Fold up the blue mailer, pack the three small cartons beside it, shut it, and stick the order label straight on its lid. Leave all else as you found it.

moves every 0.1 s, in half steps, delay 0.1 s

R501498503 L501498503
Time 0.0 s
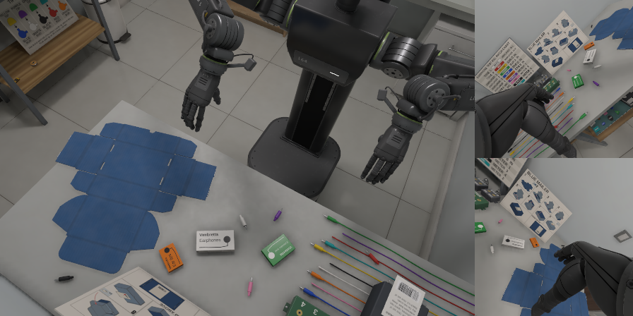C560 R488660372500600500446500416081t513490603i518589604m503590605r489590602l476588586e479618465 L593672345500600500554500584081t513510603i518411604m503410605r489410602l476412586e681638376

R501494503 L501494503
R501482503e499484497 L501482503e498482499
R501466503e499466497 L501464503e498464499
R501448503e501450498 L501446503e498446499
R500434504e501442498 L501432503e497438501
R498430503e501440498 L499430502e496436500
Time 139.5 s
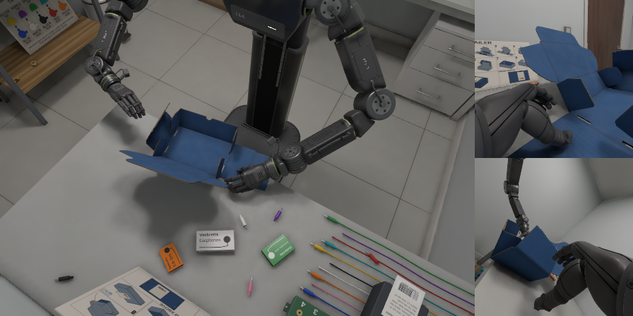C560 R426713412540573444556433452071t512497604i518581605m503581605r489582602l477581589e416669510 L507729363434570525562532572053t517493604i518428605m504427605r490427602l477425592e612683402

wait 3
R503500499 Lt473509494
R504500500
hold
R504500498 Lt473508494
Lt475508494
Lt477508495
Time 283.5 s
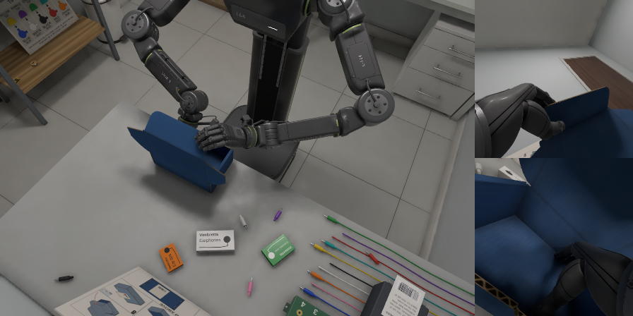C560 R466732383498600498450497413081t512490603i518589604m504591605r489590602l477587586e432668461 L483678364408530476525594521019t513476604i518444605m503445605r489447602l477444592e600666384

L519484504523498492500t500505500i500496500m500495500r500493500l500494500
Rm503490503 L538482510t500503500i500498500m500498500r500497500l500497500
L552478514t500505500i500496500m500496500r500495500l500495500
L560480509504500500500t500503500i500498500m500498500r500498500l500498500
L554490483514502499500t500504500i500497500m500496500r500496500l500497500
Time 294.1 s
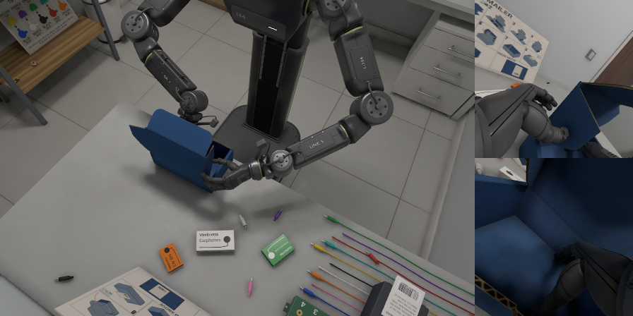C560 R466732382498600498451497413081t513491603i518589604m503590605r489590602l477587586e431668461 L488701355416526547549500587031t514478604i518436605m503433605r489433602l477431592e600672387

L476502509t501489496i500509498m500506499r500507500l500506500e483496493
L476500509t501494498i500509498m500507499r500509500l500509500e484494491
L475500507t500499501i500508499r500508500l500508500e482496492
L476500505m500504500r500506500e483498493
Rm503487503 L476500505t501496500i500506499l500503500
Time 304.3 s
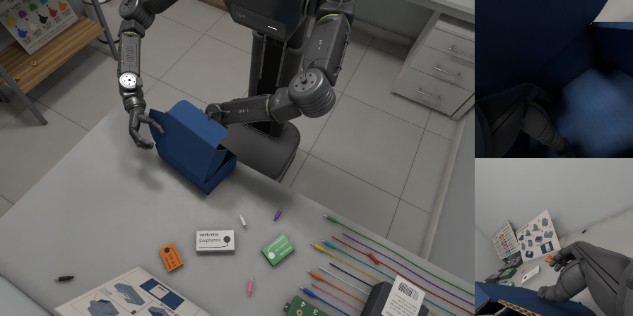C560 R446700381582526449448500415042t514510605i518565606m503565605r489565602l476567592e421677496 L479732374499600498552502585081t513509604i517416606m503410605r489410602l477412585e553646378

R454490548t497493499 L505414503t500498501e515438490
R465486540t499504500 L507390508t500504499i500494498m500499500r500501500l500501501e520426489
Rt500508501 L512388516503500499500t500505499i500494498m500498500r500500499l499500500e526424492
Rt501509501 L526400538507502495500t500504499r500500499e529432494
R499500502 L548416565511504493500i500496499m500499500r500499500e538438494
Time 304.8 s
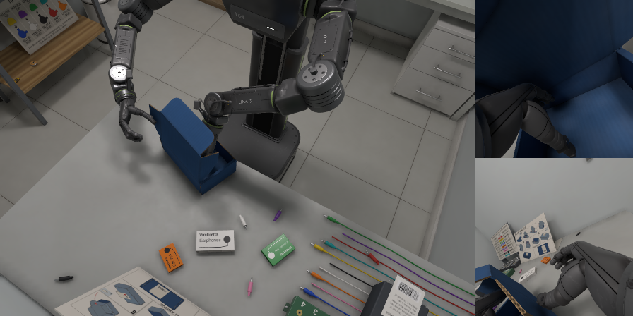C560 R439699388582526449448500415048t512507604i518567605m503567605r489568602l476570592e420676503 L480715375499600500552501585081t512509604i517414605m504411605r489411602l476412586e558633376

L566428586516506488500e541442496
L578430593519506488500i500499500m500501500r500501501l501501500e550444497
L584428590521506487500r500501500e558444499
L591426578524506486500t500499500i500501500m500502500r500502500e571446501
L595424543526502487500t500495501i500502500l500500501e592450504
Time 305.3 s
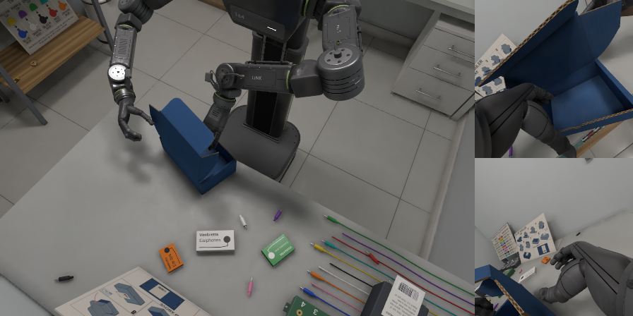C560 R438699388582526449448500415044t513511605i518567605m503567605r489568602l476570592e420676503 L493700391506599510555488583081t512510603i517412605m504411605r489411602l477413586e568622376

L596426502528498488500t500499500i501500500r500501500l500498500e612456509
L579442451523492492500i500498499l500501501e614476510
L559460409518486497500t500501500i500497499m500501500r500501500
L535482379511482502500
L517498367504480505500i500498499r500501500
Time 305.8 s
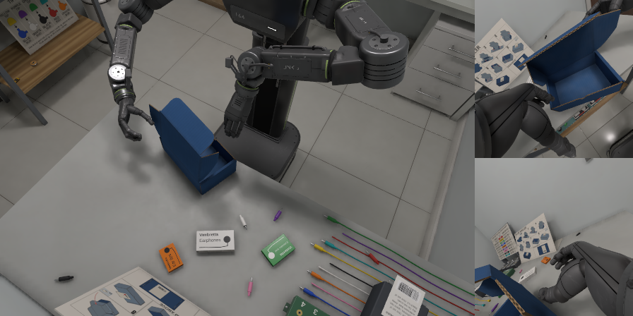C560 R439699387582526449448500415044t513511605i518567605m503567605r489568602l476570592e420676503 L509688387510596526550473582081t512509604i517416606m504413605r489412602l477414587e589618377

L504512361499478506500
L495520361494476506500t500499500m500501500r500501500l499500500e494520494
L487526361491476508500e477522492
L482532363490474510500e467522490
L477538367487472511500
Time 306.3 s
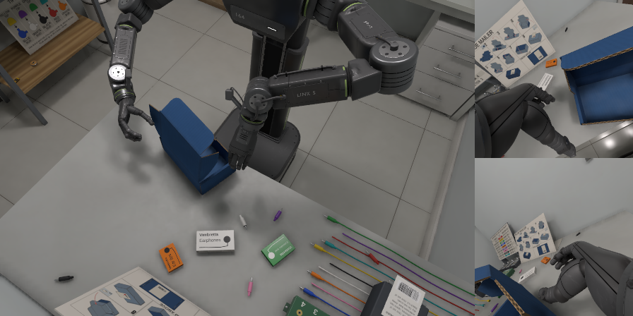C560 R438699387582526449448500415044t513511605i518567605m503567605r489568602l476570592e420676503 L508691359502597526538475589079t513507604i517417606m504414605r490414602l477416588e589622376

L474542369486470513500
L470546372483470513500
L466550374482468515500
L462554377481466517500e425554494
L459558382478464518500e414558497
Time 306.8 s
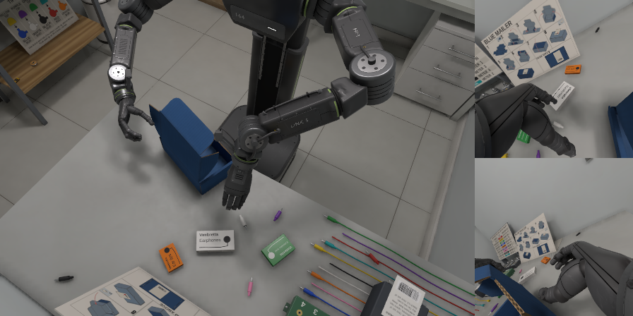C560 R439699387582526449448500415044t513511605i518567605m503567605r489568602l476570592e420676503 L502700333489598517521485597079t513507604i517417606m504414605r490414602l477416588e578631374

L455562386477462519500e405568505
L455562398477462519500e399574511
L466546430483472513500e417556512
L481526461488482509500e450534511
hold
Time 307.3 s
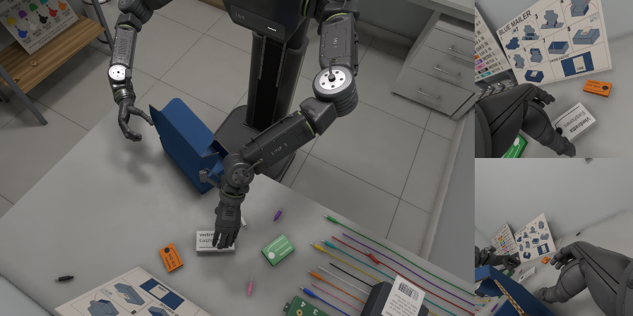C560 R438699387582526449448500415044t513511605i518567605m503567605r489568602l476570592e420676503 L493711312477597502500497600079t513507604i517417606m504414605r490414602l476416588e562641375

hold
hold
hold
L501500503
Li500497499
